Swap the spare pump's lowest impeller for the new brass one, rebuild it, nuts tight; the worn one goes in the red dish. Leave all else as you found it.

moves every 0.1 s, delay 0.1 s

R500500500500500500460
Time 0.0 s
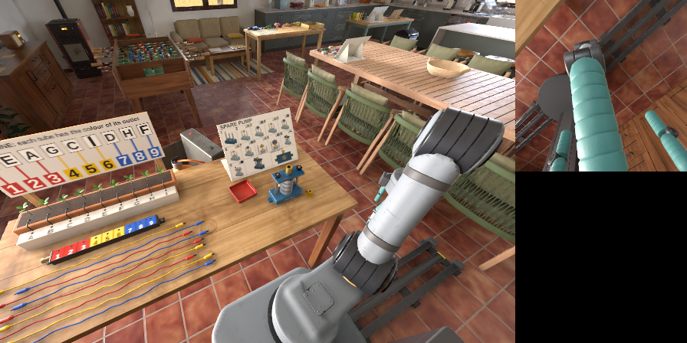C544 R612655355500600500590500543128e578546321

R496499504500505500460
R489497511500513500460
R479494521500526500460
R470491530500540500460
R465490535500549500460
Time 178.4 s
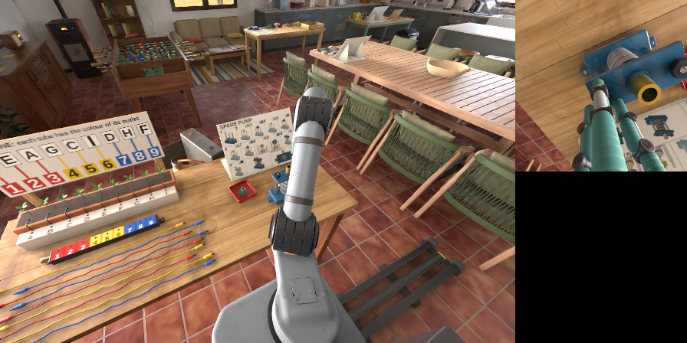C544 R546654421500600500438500422033e532561367

R500500500500441500500
R500500500500441500500
R500500500500441501500
R500500500500441501500e510499499
R500500500500441500500
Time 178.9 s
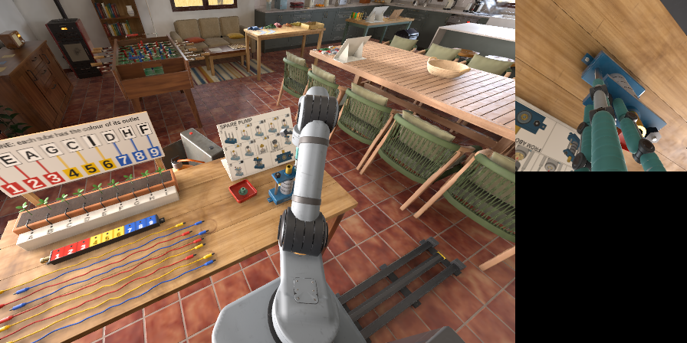C544 R546654421500600500543500410033e535560367

R501500499500442500500
R500500499500442500500
R499500500500441500500
R500500500499441500500
R501500500499441500500
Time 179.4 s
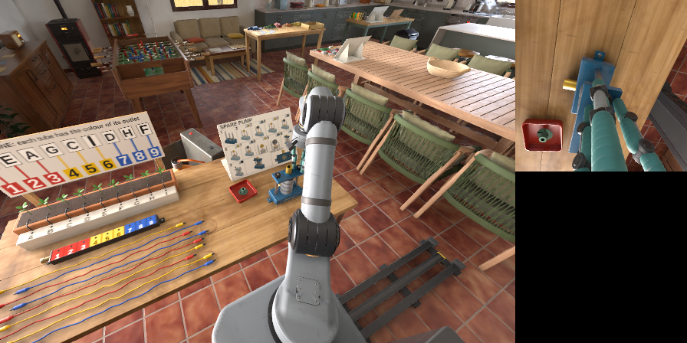C544 R546654421501600501600499499033e538560366

R500501500500441501500
R500500500500441501500
R500500500500442500500
R500500500500442500500
R499500500500441500500
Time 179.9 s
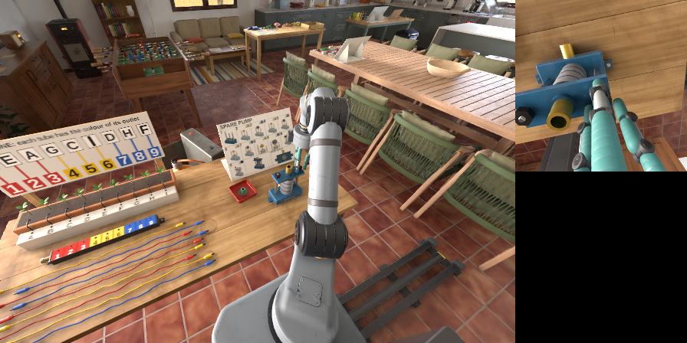C544 R546654421500600500545500589033e540561366

R500500500500441500500
R500500500500441500500
R500500500500445500483
R500500500500464500500
R500500500500489500500
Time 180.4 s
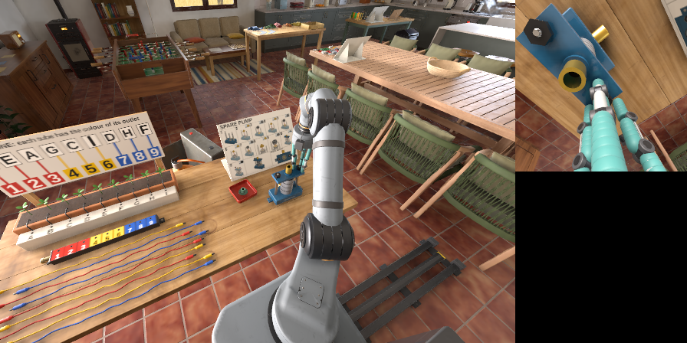C544 R546655421500600500442500581031e542561365

R500500500500520500500
R500500500500545500500
R500500500500555500500
R500500500500557500500
R500500500500557500500e500500500
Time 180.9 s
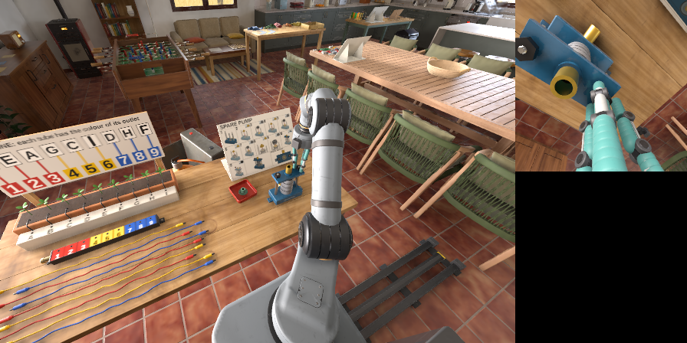C544 R546655421500600500481500598026e541561366

R500500500500557500500
R500500500500556500500
R500500500500556500500
R500500500500557500500
R500500501500557500500
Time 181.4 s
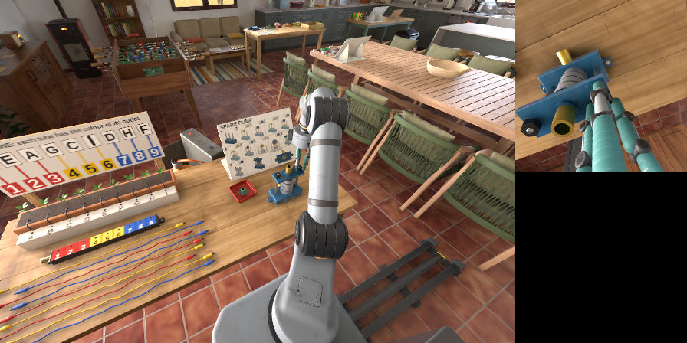C544 R546655421500600500577500564025e540560366

R500500501500556500500
R500500501500557500500
R500500501500557500500
R500500501500557500500
R500500501500557500500
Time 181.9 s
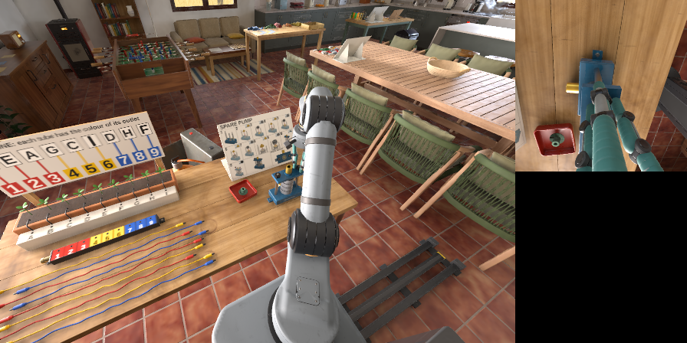C544 R546655421500600500593500462025e537560366

R500500501500557500500
R501500501500556500500
R501500501500556500500
R501500501500557500500
R501500501500555500500
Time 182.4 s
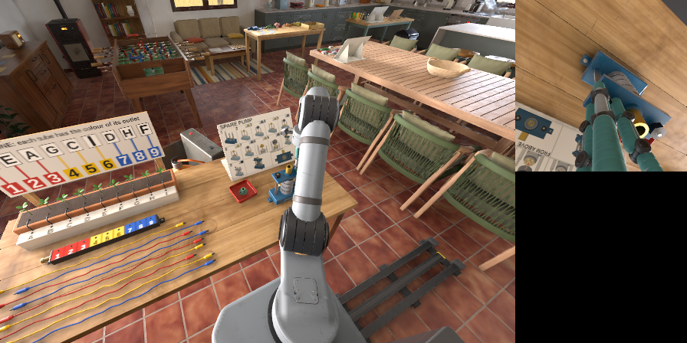C544 R546655421500600500511500401025e535560367

R501500501500544500500
R501500500500533500500
R501500500500528500500
R501500500500526500500
R501500500500517500500
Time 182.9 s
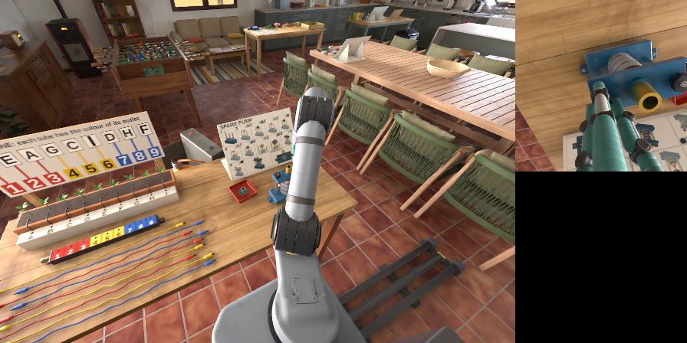C544 R546655421500600500440500420025e532561367

hold
hold
R501500500500502500510
R501500500500502500507
hold
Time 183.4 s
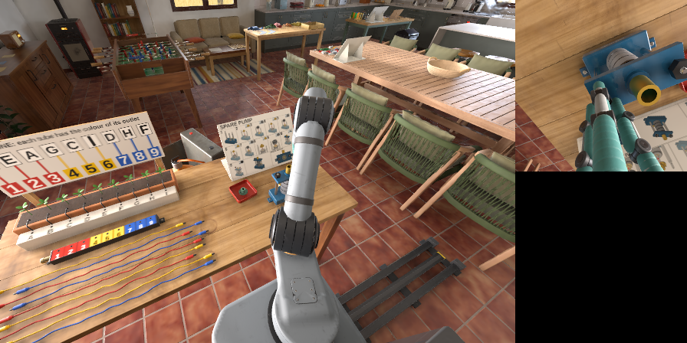C544 R546655421500600500430500429026e532561367

hold
R499499500500500500505
R499493500
R499485500
R500475500
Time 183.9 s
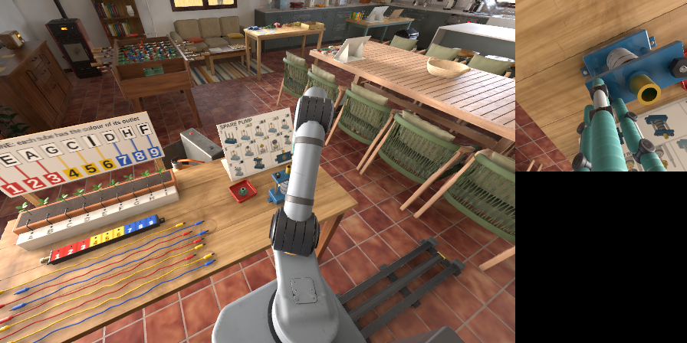C545 R546654421500600500429500430036e532561367

R500466499500500500540
R499459496
R498457491
R497460483
R496465476
